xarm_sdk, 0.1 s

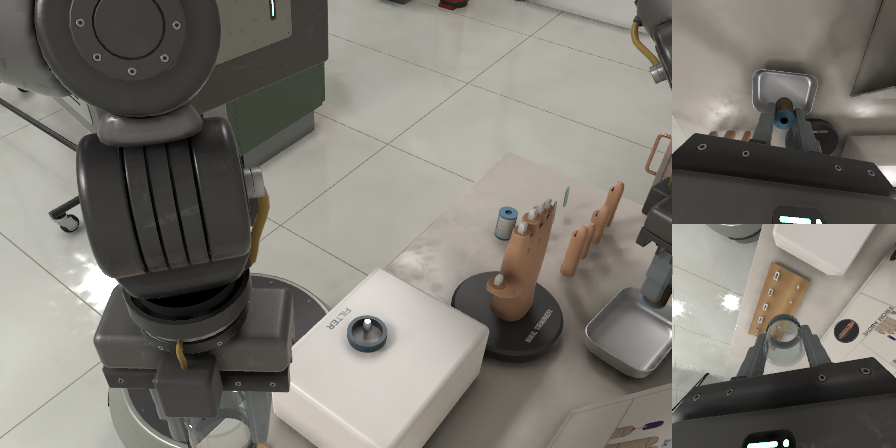R 544 -292 970, 0 0 -100, 69 72 -1, 46. L 665 194 865, 0 0 -100, -9 -100 0, 24. Camera 782 -390 1375, -56 50 -66, 67 74 -1
right.set_servo_cartesian([543.7, -291.6, 970.2, -179.7, -0.1, 136.4])
right.set_gripper_position(356)
left.set_servo_cartesian([664.9, 193.6, 864.8, -179.9, 0.2, -5.0])
left.set_gripper_position(189)

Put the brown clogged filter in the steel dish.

right.set_servo_cartesian([543.6, -291.7, 970.3, -179.7, -0.1, 136.4])
right.set_gripper_position(281)
left.set_servo_cartesian([663.0, 192.5, 838.2, -179.9, 0.1, -5.0])
left.set_gripper_position(128)
